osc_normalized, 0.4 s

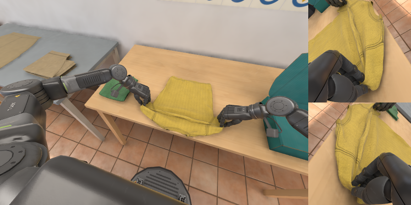R 441 -205 26, 0 0 -100, 11 99 0, 0, tips 16 40 125, 22 53 126, 4 49 125, -13 47 122, -28 50 109. L 438 213 24, 1 1 -100, -14 99 0, 0, tips 16 -39 125, 22 -53 126, 4 -50 125, -13 -48 122, -28 -49 109. Base. Head 18 51. Camera 87 24 567, 56 20 -80, 32 -95 -1

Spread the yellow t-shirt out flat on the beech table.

[-0.013, -0.033, -0.001, 0.002, -0.005, -0.030, 0.18, -0.019, -0.312, 0.078, 0.012, 0.228, 0.034, -0.004, 0.179, 0.020, 0.002, 0.125, -0.002, 0.001, 0.130, -0.003, -0.014, 0.035, -0.001, -0.001, 0.001, 0.014, 0.22, -0.024, 0.302, 0.076, 0.005, -0.230, 0.039, -0.003, -0.159, 0.020, 0.000, -0.128, -0.002, 0.004, -0.132, -0.001, 0.000, 0.000, 0.000, 0.000, 0.000]
